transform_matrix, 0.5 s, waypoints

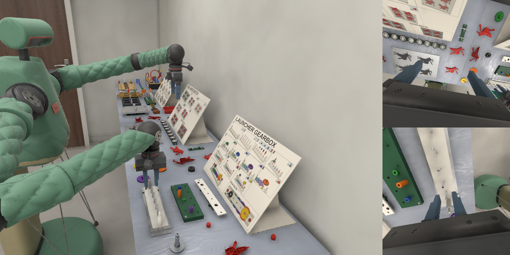R 538 -457 62, 0 0 -100, -100 -3 0, 28. L 729 -24 300, 0 0 -100, 0 -100 0, 110. Base. Camera 452 -1259 613, 27 89 -37, 96 -28 3
right matrix: 0.029 -1.000 0.002 0.538 -1.000 -0.029 -0.005 -0.457 0.005 -0.001 -1.000 0.062; gripper: 0.028
left matrix: 1.000 0.000 -0.002 0.729 0.000 -1.000 0.003 -0.024 -0.002 -0.003 -1.000 0.300; gripper: 0.110
base: 0.000 0.000 0.000

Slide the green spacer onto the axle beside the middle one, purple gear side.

right matrix: 0.031 -1.000 -0.004 0.586 -1.000 -0.031 0.000 -0.489 -0.001 0.004 -1.000 0.090; gripper: 0.031
left matrix: 1.000 0.000 -0.001 0.729 0.000 -1.000 0.003 -0.024 -0.001 -0.003 -1.000 0.300
